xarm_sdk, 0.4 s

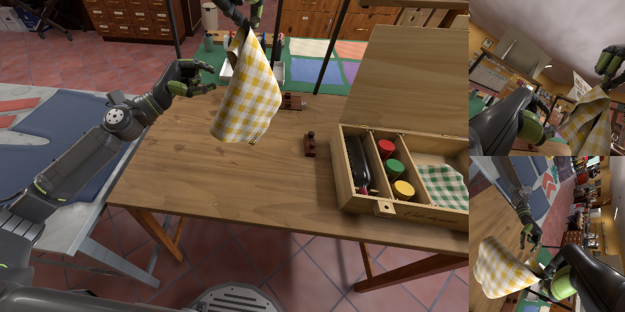R 494 53 412, 53 -25 -81, 27 96 -12, 0, tips 14 31 123, 18 43 123, 6 45 62, -10 43 56, -22 42 51. L 534 131 282, 23 -97 -7, -83 -16 -53, 12, tips 15 -27 124, 16 -66 125, 6 -44 74, -10 -40 66, -21 -39 59. Base. Head 8 50. Camera 99 13 533, 63 9 -77, 14 -99 0
right.set_servo_cartesian([494.0, 52.7, 412.0, -171.5, 34.7, 169.4])
right.set_gripper_position(0)
right.move_thumb(13.8, 30.7, 123.4)
right.move_index(18.0, 43.4, 122.9)
right.move_middle(6.5, 45.0, 62.4)
right.move_ring(-10.1, 43.1, 55.9)
right.move_little(-22.0, 41.6, 51.1)
left.set_servo_cartesian([533.7, 131.5, 281.7, -97.0, -57.8, -160.7])
left.set_gripper_position(108)
left.move_thumb(14.9, -27.5, 124.1)
left.move_index(15.5, -65.9, 125.2)
left.move_middle(6.5, -43.5, 74.0)
left.move_ring(-9.9, -40.4, 66.2)
left.move_little(-21.2, -39.3, 59.3)
base.move(0.0, 0.0, 0.0)
head.move(8.1, 50.0)

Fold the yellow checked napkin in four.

right.set_servo_cartesian([493.8, 52.5, 411.9, -171.5, 34.7, 169.3])
right.move_thumb(17.0, 47.7, 118.1)
right.move_index(21.6, 28.2, 114.6)
right.move_middle(6.5, 45.0, 62.3)
right.move_ring(-10.3, 43.3, 55.8)
right.move_little(-21.3, 40.8, 51.4)
left.set_servo_cartesian([539.5, 109.4, 278.3, -97.0, -57.9, -160.9])
left.set_gripper_position(110)
left.move_thumb(15.0, -27.3, 124.2)
left.move_index(15.3, -65.4, 125.2)
left.move_middle(6.4, -43.6, 73.5)
left.move_ring(-10.0, -40.8, 65.6)
left.move_little(-20.7, -39.5, 59.3)
